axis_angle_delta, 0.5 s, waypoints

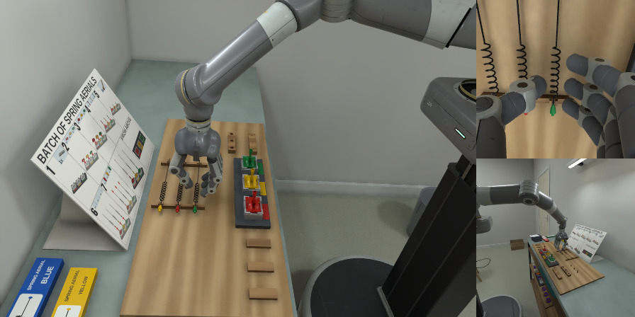R 703 -62 66, 0 0 -100, -100 6 0, 20, tips 0 -23 176, 30 20 178, 0 20 178, -30 20 178. Base. Camera 709 673 708, -12 -79 -60, -99 9 8

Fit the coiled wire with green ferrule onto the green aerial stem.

position: 0.0 0.0 -2.9; rotation: -0.54 -0.81 -0.23 0.1; gripper: 2.0; thumb: 0.0 0.1 0.0; index: 0.0 0.0 0.0; middle: 0.0 0.0 0.0; ring: 0.0 0.0 -0.1
base: 0.0 0.0 0.0
